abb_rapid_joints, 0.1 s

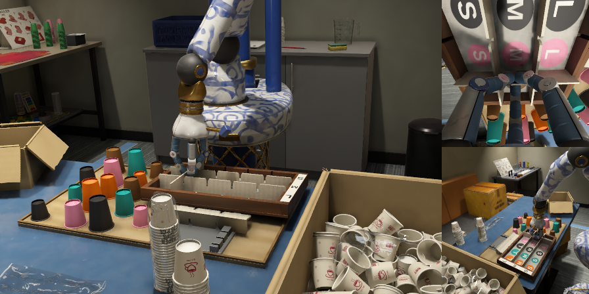R joints -38 39 -47 125 50 31 -2, 447 -33 65, 7 -7 -99, 72 -69 10, 2, tips 0 -9 145, 7 2 145, -9 5 147. Torso joints 501. Base. Camera 1575 227 546, -93 -15 -34, -14 99 -4
MoveAbsJ [-37.7,39.0,-47.5,125.1,49.9,31.4,-2.3], vmax, fine, tool0;
g_MoveTo 1.8;
Set_thumb [0.0,-9.0,145.3];
Set_index [6.8,2.5,145.5];
Set_middle [-8.9,5.3,146.5];
Set_torso [501.2];
Set_base [0.0,0.0,0.0];

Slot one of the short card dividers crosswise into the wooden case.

MoveAbsJ [-37.0,39.4,-46.6,125.2,50.7,30.8,-2.9], vmax, fine, tool0;
g_MoveTo 0.0;
Set_thumb [0.0,-4.3,143.5];
Set_index [-0.1,1.3,141.9];
Set_middle [0.9,0.0,141.5];
Set_base [0.0,-0.1,0.0];
